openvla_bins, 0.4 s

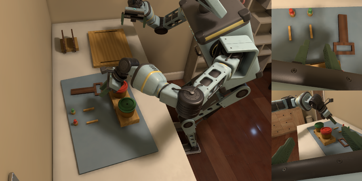R -13 -368 1353, -5 77 -63, -99 -11 -6, 110. L -161 4 1182, -64 54 55, -2 -73 68, 34. Base. Camera 1006, 5 -68 -73

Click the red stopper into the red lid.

128 128 128 128 128 128 255 75 174 108 129 112 111 79 128 128 128
